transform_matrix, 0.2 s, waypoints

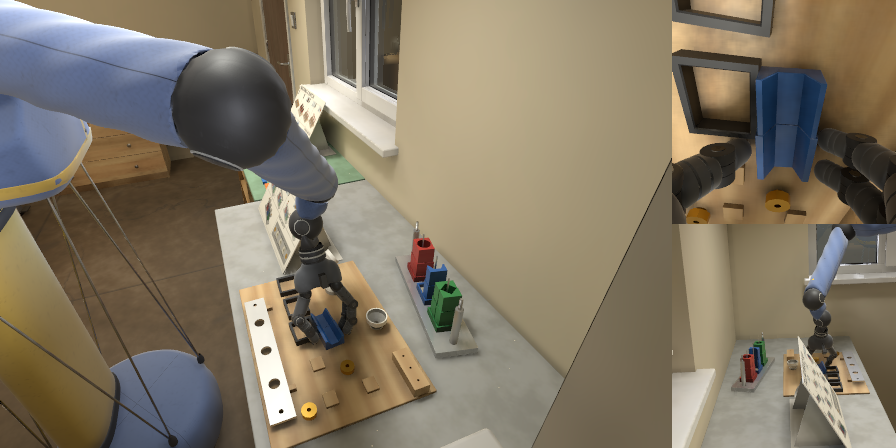R 632 -424 776, 3 -38 -93, 100 9 0, 57, tips 0 -40 177, 15 39 178, -15 39 178. Base. Camera 462 -1011 1471, 27 79 -54, 94 -34 -4
matrix: -0.080 0.996 0.034 0.632 0.923 0.087 -0.376 -0.424 -0.378 0.001 -0.926 0.776; gripper: 0.057; thumb: 0.000 -0.040 0.177; index: 0.015 0.039 0.178; middle: -0.015 0.039 0.178
base: 0.000 0.000 0.000

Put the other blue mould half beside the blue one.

matrix: -0.083 0.996 0.030 0.631 0.922 0.088 -0.376 -0.424 -0.377 -0.003 -0.926 0.775; gripper: 0.040; thumb: 0.000 -0.030 0.177; index: 0.015 0.029 0.179; middle: -0.015 0.034 0.178
